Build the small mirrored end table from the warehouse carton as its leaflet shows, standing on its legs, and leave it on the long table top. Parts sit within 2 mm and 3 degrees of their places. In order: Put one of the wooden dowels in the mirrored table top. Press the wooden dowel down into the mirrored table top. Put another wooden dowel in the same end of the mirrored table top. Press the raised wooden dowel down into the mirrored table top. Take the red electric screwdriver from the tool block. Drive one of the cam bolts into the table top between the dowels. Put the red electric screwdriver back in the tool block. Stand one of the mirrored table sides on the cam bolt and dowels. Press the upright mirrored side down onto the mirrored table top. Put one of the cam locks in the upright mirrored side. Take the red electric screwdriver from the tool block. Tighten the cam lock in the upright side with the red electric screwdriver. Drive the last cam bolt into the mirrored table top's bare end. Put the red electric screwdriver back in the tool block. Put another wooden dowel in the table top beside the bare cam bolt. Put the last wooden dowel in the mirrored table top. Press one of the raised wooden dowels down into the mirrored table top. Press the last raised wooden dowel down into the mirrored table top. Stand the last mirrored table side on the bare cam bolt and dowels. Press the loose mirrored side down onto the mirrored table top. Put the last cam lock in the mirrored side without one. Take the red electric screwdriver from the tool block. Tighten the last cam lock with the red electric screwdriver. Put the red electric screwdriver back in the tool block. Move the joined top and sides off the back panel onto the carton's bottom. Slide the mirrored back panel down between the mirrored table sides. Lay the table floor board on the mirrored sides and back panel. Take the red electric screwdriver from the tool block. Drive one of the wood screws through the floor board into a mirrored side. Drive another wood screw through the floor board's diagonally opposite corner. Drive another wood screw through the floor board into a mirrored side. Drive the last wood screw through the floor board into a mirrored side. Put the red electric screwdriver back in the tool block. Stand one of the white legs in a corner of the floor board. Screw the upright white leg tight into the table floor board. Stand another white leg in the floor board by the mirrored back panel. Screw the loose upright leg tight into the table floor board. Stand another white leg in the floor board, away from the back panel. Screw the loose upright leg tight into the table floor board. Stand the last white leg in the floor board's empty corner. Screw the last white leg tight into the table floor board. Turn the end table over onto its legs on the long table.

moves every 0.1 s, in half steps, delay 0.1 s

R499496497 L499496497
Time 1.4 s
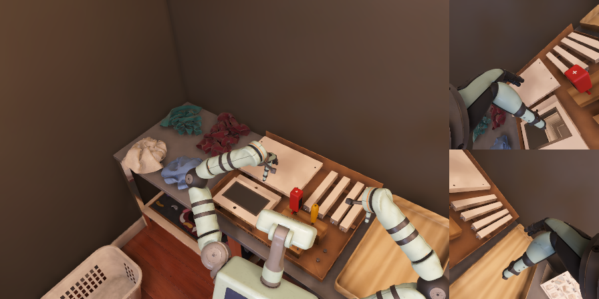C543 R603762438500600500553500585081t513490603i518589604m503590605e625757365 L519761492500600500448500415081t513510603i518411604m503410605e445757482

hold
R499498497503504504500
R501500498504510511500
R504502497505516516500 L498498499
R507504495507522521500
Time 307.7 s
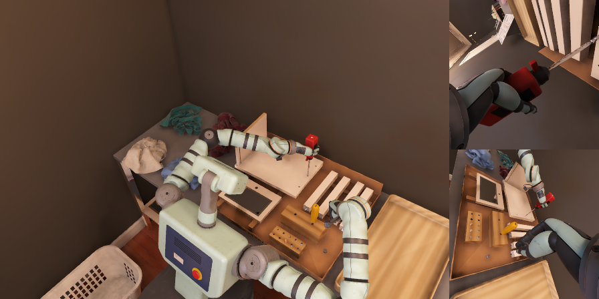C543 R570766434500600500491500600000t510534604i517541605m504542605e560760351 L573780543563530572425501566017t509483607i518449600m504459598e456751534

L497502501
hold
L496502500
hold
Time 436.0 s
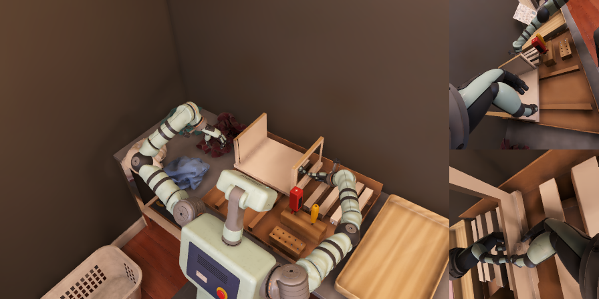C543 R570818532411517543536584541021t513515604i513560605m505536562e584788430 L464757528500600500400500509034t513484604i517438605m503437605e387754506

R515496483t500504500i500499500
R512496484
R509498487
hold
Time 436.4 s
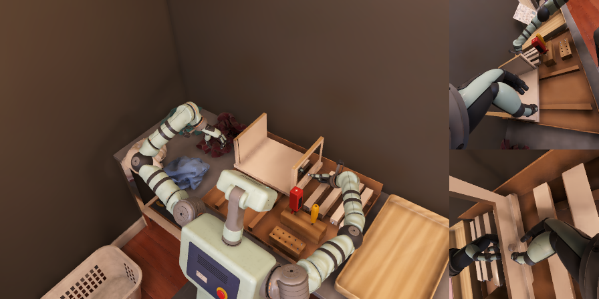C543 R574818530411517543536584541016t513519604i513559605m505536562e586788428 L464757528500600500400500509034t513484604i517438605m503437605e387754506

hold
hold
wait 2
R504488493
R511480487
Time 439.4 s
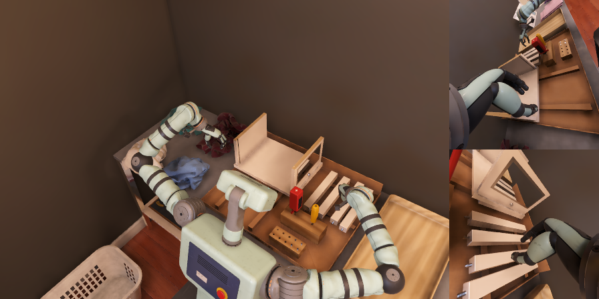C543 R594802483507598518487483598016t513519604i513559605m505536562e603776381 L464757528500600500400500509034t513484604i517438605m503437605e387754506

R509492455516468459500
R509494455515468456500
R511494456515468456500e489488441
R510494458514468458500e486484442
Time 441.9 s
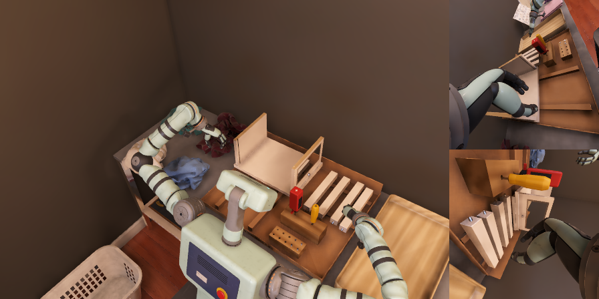C543 R601797464549564559428492569016t513519604i513559605m505536562e597769350 L464755527500600500400500509034t513484604i517438605m503437605e387752506

R496444494501500498500e496478503 L495446493e493428483
R497440496e497476505 L498440495e499428488
R501450498e496476507 L501448498e500436491
R502462501e496478504 L502462501e496446489
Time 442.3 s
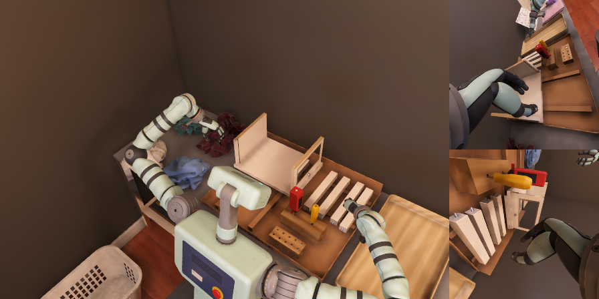C543 R600785463550563559428492569016t513519604i513559605m505536562e595763350 L463743526501600500400501509034t513484604i517438605m503437605e385738503

R500464500e496478504 L500464500e495448491
R499460497e494476504 L498460499e497450492
R499462497e494476504 L498462499e498454495
R498464499e495478506 L499462497e501458498
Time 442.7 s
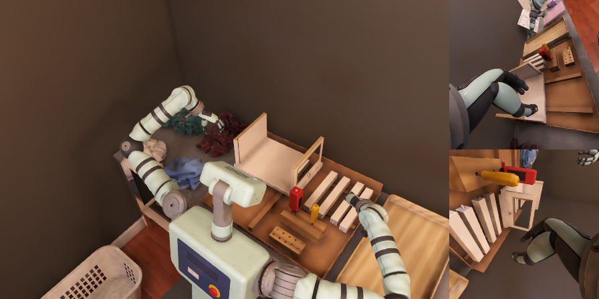C543 R601777464550564559428492569016t513519604i513559605m505536562e594757351 L463735527501600500400501509034t513484604i517438605m503437605e384726501

R500466500e495478506 L501466498e500462500
R498466499e493478505 L500466500e502462501
R499462497e493476505 L499462502e502460501
R499464497499500502500e493474505 L500464500e504460502
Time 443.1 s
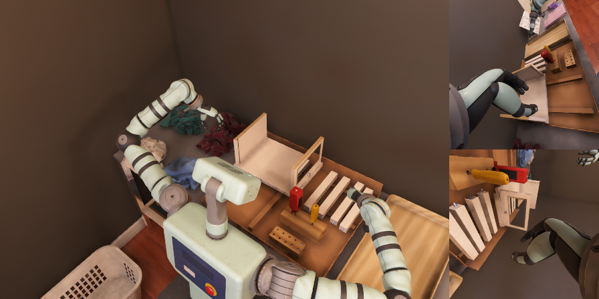C543 R601769464550563559428492569016t513519604i513559605m505536562e593752351 L464727527501600500400501509034t513484604i517438605m503437605e384717500

R500472500e494478508 L500472500e502462501
R500484500e494488508 L502482501e503474504
Re497500505 L502494501499500502500
R500500500
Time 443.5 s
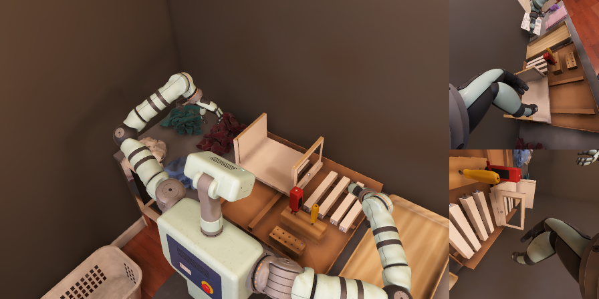C543 R601764464549564559428492569016t513519604i513559605m505536562e591747352 L464721527501600500400501509034t513484604i517438605m503437605e384709500

hold
hold
hold
Rt500499500i500501500
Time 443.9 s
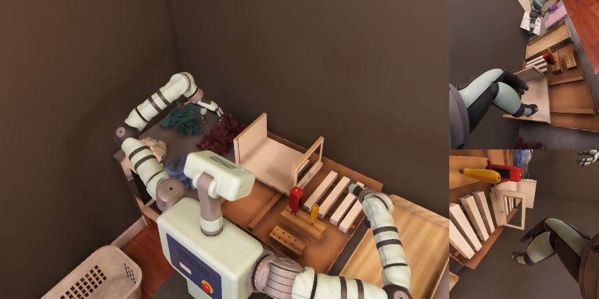C543 R601765465549564559428492569016t513519604i513559605m505536562e591748352 L464722528500600500400500509034t513484604i517438605m503437605e384710500

R497494496t499494501i500507501m499501506
Rt499485502i501517501m499506523
Rt500476500i503524500m498528539
Rt500476498i503522498m499548535
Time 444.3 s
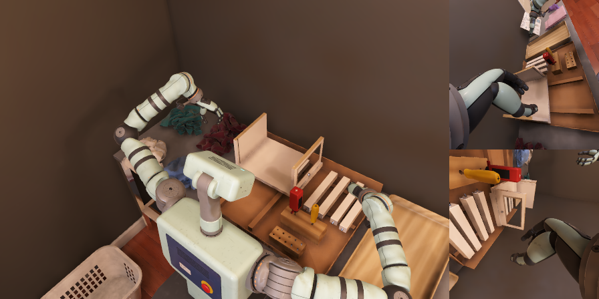C543 R601764464549564559428492569026t512513606i513567606m504536570e591747352 L464722528500600500400500509034t513484604i517438605m503437605e384710500

Rm500541520
Rt500492498i503506499m499527504
Rm500514500
hold
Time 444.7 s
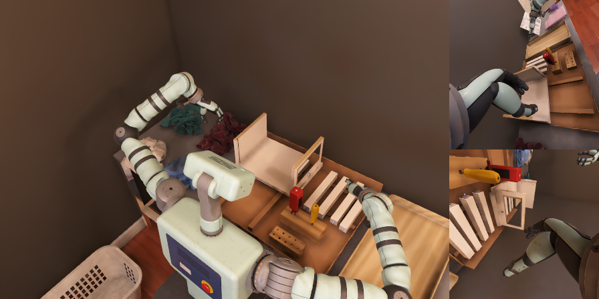C543 R601764464549564559428492569081t512491604i516588605m504582606e591747352 L464722528500600500400500509034t513484604i517438605m503437605e384710500

R498500495498500499500t500504501i500494501m500496500
R497510483496498498500i500493501m500496499
R492526467496498496500t500505501m500496500
R488544447493496492500t500503501m500501500
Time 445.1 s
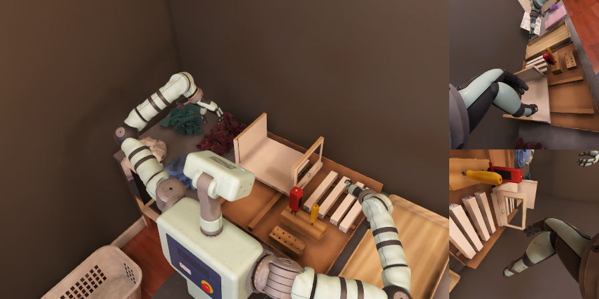C543 R601766463549565558427494568079t513493604i518584605m504584605e591747351 L464722528500600500400500509034t513484604i517438605m503437605e384710500

R482556433489494490500t500507501i500496501m500498500
R477564426488494488500t500501500i500499500m500499500
R468566424491494487500t500504501i500497501m500498500
R460564427494494486500t500504500i500497500m500498500
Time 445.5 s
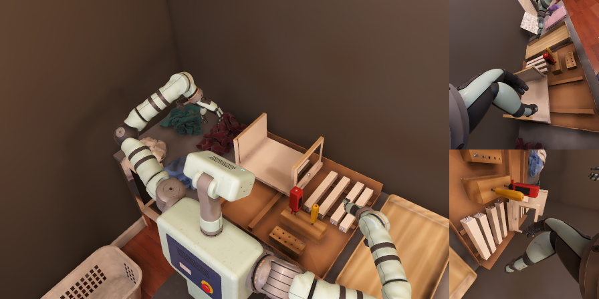C543 R597778449552564556425504566071t513499605i518580606m504583605e587745338 L464722527500600500400500509034t513484604i517438605m503437605e384710500

R450564435495494484500t500498500i500501500m500499500
R434560449497492483500t500501500i500499500m500499500
R420552467503492486500t500497499i500504500
R412542492509492487500e470608480
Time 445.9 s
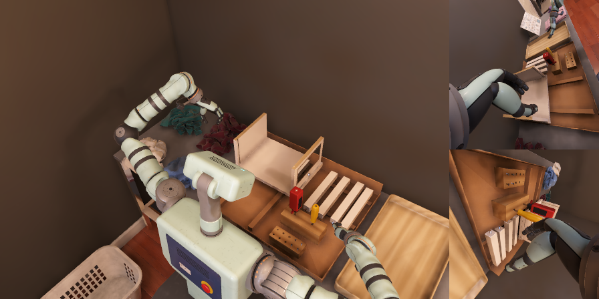C543 R586792436557559557423516562070t513498606i518579606m504582605e582744327 L464722528500600500400500509034t513484604i517438605m503437605e384710500

R408532515512494488500t500498499
R407518534514498489500
R409508549517498493500
R413500559518498495500
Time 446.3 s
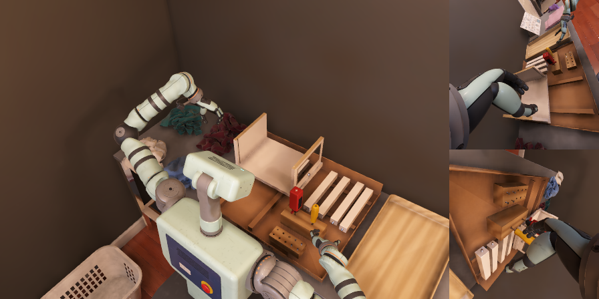C543 R566800438560549564422517560072t513497605i518582606m504582605e574771327 L464722527500600500400500509034t513484604i517438605m503437605e384710500

R415494563520500496500
R416486566521500499500
R422484568520500501500
R430482570520502501500e423572578
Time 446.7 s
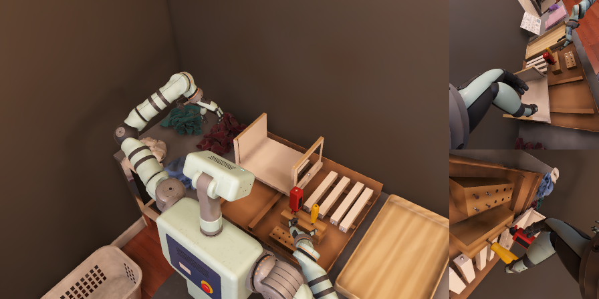C543 R548799452561538570422511562072t513497605i518582606m504582605e561797342 L464722528500600500400500509034t513484604i517438605m503437605e385710501

R443484565520502501500e430554568
R470492556514502503500
R493500546508500502500
R510502529
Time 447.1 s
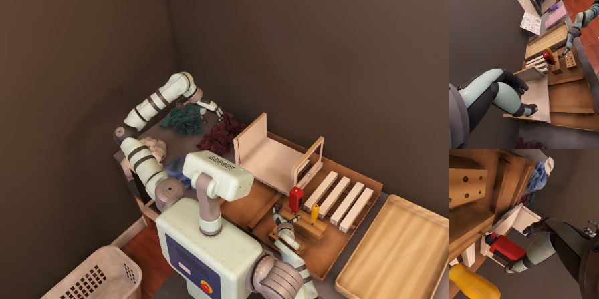C543 R536796467562529573424502565072t513497605i518582606m504582605e547809357 L464722528500600500400500509034t513484604i517438605m503437605e384710500

R513502515
R507500504
hold
hold
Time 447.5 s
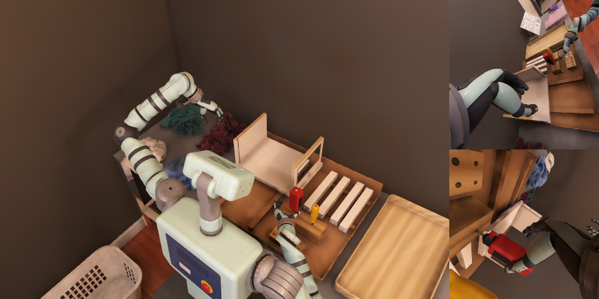C543 R538797472562528573423501564072t513497605i518582606m504582605e548808361 L464722528500600500400500509034t513484604i517438605m503437605e384710500

R501498498
hold
hold
hold
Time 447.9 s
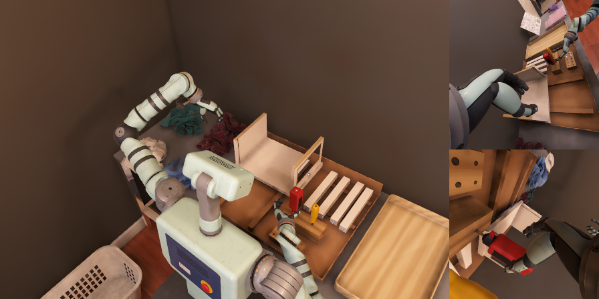C543 R538797472562528574423501564072t513497605i518582606m504582605e548808361 L464722528500600500400500509034t513484604i517438605m503437605e384710500

hold
R506500505
R516504517502502501500
R525510530502504501500
R531514537501506498500
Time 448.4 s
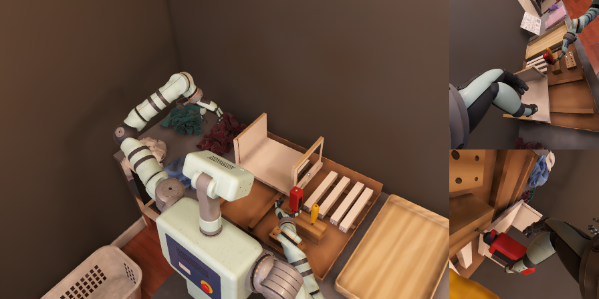C543 R539798474562528573424500565072t513497605i518582606m504582605e549808362 L464722528500600500400500509034t513484604i517438605m503437605e384710500

R534512539501506498500
R532510538
R527510531502502501500
R522506522
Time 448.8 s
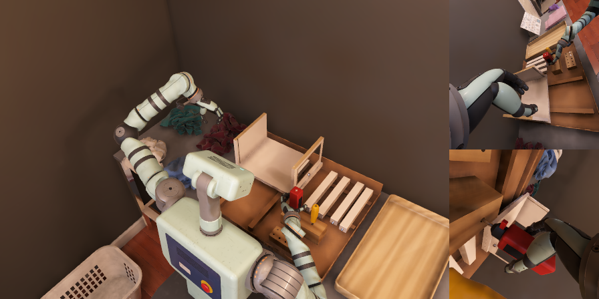C543 R547801485565527571426500567072t513497605i518582606m504582605e551807370 L464722528500600500400500509034t513484604i517438605m503437605e384710500

R516502512
R510502507
R505500503
hold
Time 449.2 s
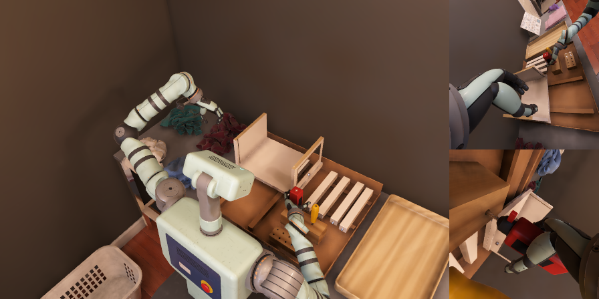C543 R550803488565527571426500568072t513497605i518582606m504582605e552806372 L464722528500600500400500509034t513484604i517438605m503437605e384710500

hold
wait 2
Rt500505500i500497500m500495500
hold
Ri500497500m500495500
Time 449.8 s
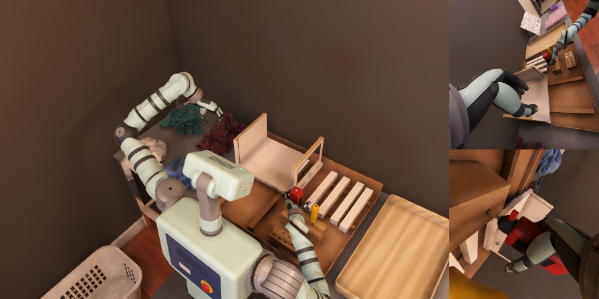C543 R551803488565527571426500568068t513499605i518580606m504579605e553806372 L464722528500600500400500509034t513484604i517438605m503437605e384710500

Rt500504500i500497500m500495500
Rt500504500m500495500
Rt500504500i500497500m500495500
Rt500504500i500497500m500495500
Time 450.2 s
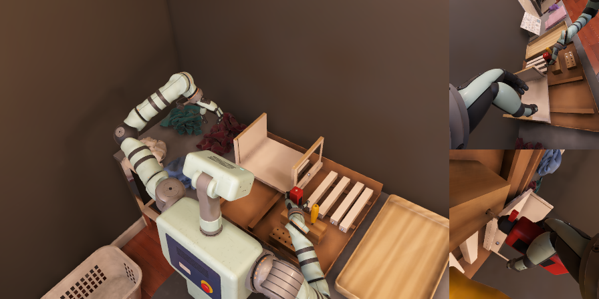C543 R551803488565527571426500568058t513504605i518577606m504573605e553806372 L464722528500600500400500509034t513484604i517438605m503437605e384710500

Rt500504500m500495500
Rt500504500i500497500m500495500
Rt500504500m500495500
Rt500504500i500497500m500495500
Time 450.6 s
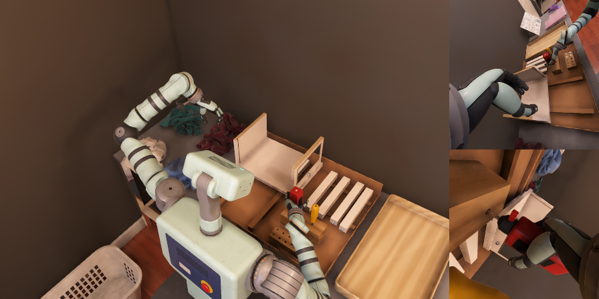C543 R551803488565527571426500568048t513509605i518573606m504567605e553806372 L464722528500600500400500509034t513484604i517438605m503437605e384710500

Rt500504500i500497500m500495500
Rt500504500m500495500
Rt500504500i500497500m500495500
Rt500504500i500497500m500495500
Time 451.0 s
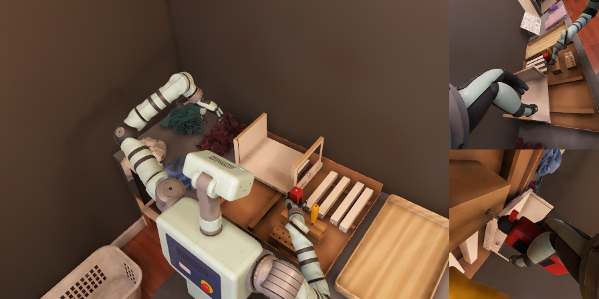C543 R551803488565527571426500568040t513513605i518571606m504561605e553806372 L464722528500600500400500509034t513484604i517438605m503437605e384710500

Rt500504500i500496500m500495500
Rt500504500i500496500m500495500
Rt500504500i500495500m500495500
Rt500504500i500494500m500495500
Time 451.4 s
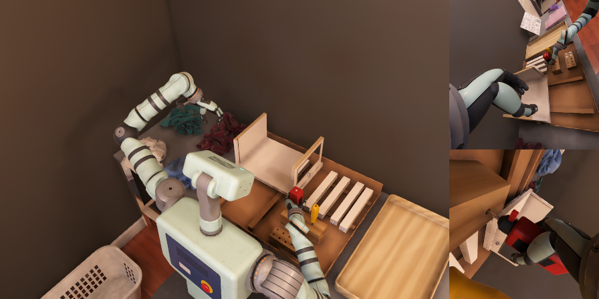C543 R551803488565527571426500568031t513517605i518566606m504555605e553806372 L464722528500600500400500509034t513484604i517438605m503437605e384710500

Rt500505500i500494500m500495500
Rt500499500i500499500m500495500
Rm500495500
hold
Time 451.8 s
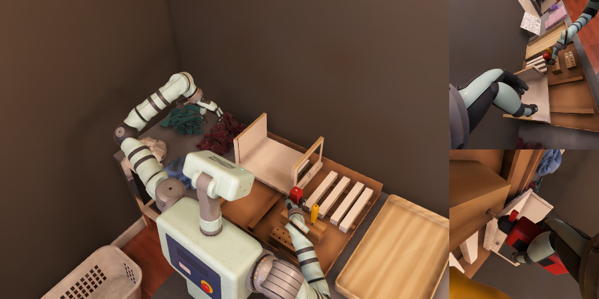C543 R551803488565527571426500568024t513519605i518562606m504550606e553806372 L464722528500600500400500509034t513484604i517438605m503437605e384710500

Rt502523493i500483496m500495497
Rt505542480i499470489m500489493
Rt508550466i499465482m501484489
Rt507545469i498470484m501485491
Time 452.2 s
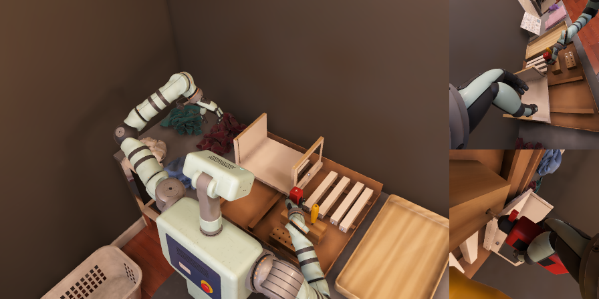C543 R551803488565527571426500568009t514527602i519553603m503544602e553806372 L464722528500600500400500509034t513484604i517438605m503437605e384710500

Rt507542472i498472486m501488494
Rt507541473
Ri499474488m501490496
hold
Rt502528488i500487499m500491491
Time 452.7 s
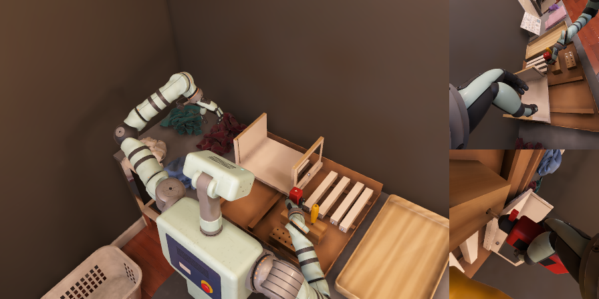C543 R551803488565527571426500568009t513526602i518552602m504543602e553806372 L464722528500600500400500509034t513484604i517438605m503437605e384710500

Rt500520497i499477488m500486487
Rt501523495
Ri498476487m500489492
Rt502529492i498480491
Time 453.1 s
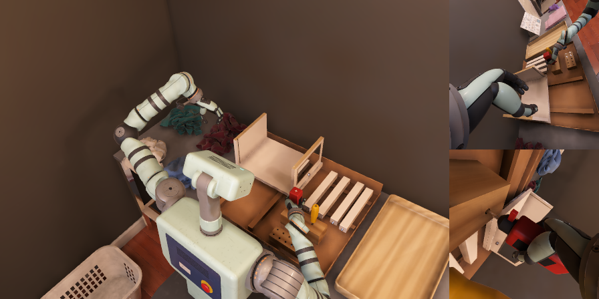C543 R550803488565527571426499568012t512521605i518551601m504541597e552806372 L464722528500600500400500509034t513484604i517438605m503437605e384710500

Rt502528493i499480491
Ri498479490
hold
hold
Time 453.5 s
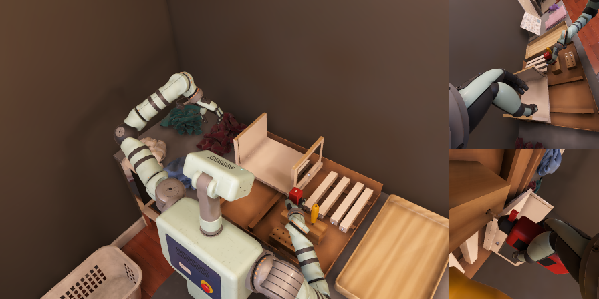C543 R551803488565527571426499568012t512522605i518552601m504541597e553806372 L464722528500600500400500509034t513484604i517438605m503437605e384710500

hold
hold
R499492497 L506502510t500496500i500504500m500505500
R499484497 L513508524
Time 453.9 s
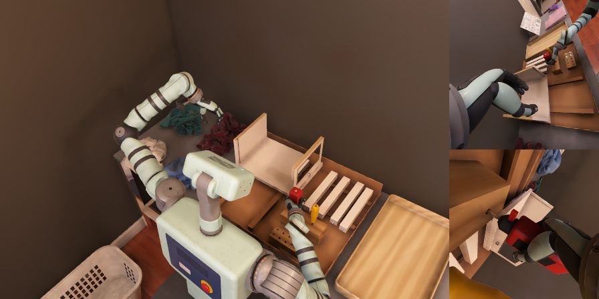C543 R551803488565527571426499568012t512522605i519552601m504541597e553806372 L464722528500600500400500509034t513484604i517438605m503438605e384710500

R501472498 L522516546t500496500i500504500m500505500
R501464498 L529526563t500496500i500504500m500505500
R499456497 L531536573500496496500i500504500m500505500
R499448497 L532544576500492491500t500496500i500504500m500505500
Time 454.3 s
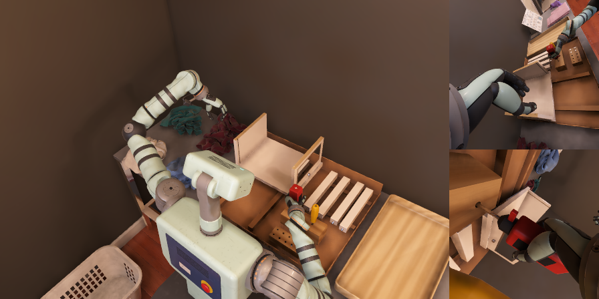C543 R550797488565527571426499568012t512522605i519552601m504541597e554805373 L469727540500600499400500509023t513479604i517443605m503444605e391711506

R502440496 L531552573498484486500t500496500i500504500m500505500
R507436499 L529560568497476479500t500496500i500504500m500505500
R519428503e529474532 L524566563495472473500t500496500i500504500m500506500
R535424506e539464533 L521572562495470471500t500496500i500504500m500506500
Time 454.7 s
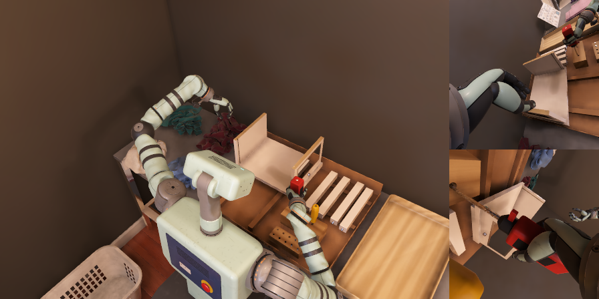C543 R553782489565527571426500568012t512522605i519552601m504541597e560800380 L477742558516599496402515492012t513475604i517449605m503451606e396719511

R553424511499500502500e550452529 L521576557495470471500t500496500i500504500m500506500
R565426512500502504500e553446528 L521578553494472472500t500496500i500505500m500505500
R569436514500510513500 L520582550495474475500t500496500i500505500
R568448516501516525500 L519584547495474475500t500496500i500505500e512580512
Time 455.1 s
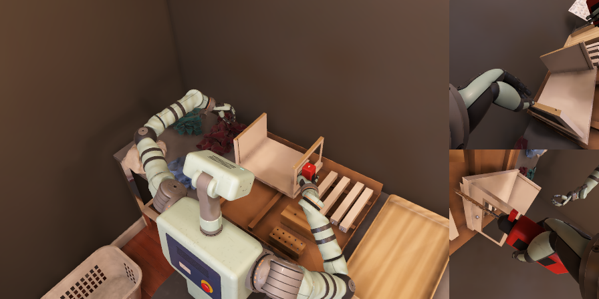C543 R564769491566529570428498569012t512522605i519552601m504541597e568792384 L482757570534594495409532474003t513471604i517453605m503457606e397726513

R560464514501522534500 L517584546496474476500t500496500i500505500e515596510
R548480511501528543500 L514588543495476478500t500496500e525602508
R540492509502532546500 L515586541495478478500t500496500e533604501
R538504508501534547500 L515586541495476478500t500494498i500506498m500502499e542604496
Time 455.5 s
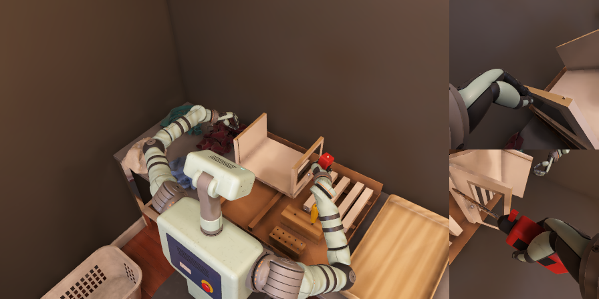C543 R577764495566547558444479580012t512522605i519552601m504541597e569788391 L486777580550587498421544457000t513467605i518457606m503458606e400744515

R540512509501534547500 L514584538495478479500t503477489i498517492m501508495e551594492
R540520509501532547500 L514576534496480480500t503473486i498519490m501509494
R538528508501532547500 L513556524498484486500t503479489i498515492m501506496
R539534506501534547500 L507534512499488493500t502489495i499508496m500503499
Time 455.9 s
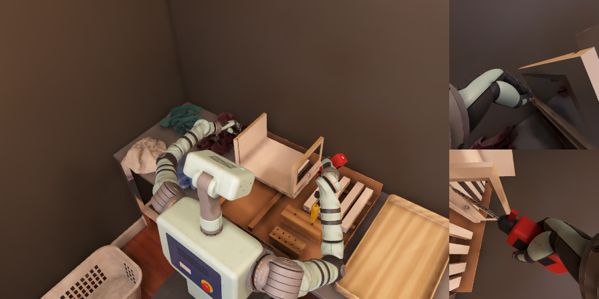C543 R586769497557570543476464590012t512522605i519552601m504541597e563790399 L489795589562578503436553444000t511461603i518460605m504461604e410764513

R539542506501534547500 L503514504500494496500t501499499i500502499m499500500
R539548506501532547500 Lt500502500i500501500m499499501
R540554509502532546500e501490512 Li499500500m499499501
R543560508502532546500e506488510
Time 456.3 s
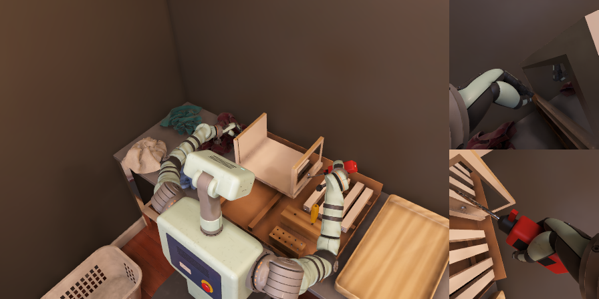C543 R594780499537587532512461591012t512522605i519552601m504541597e558790405 L490798591564577505439554442000t512463603i519458606m503459605e414768513

R544564506501532547500e500488513
R541568507501532547500e510482512
R538568505501532543500e513480511 Lt500499499
R537564503500528540500
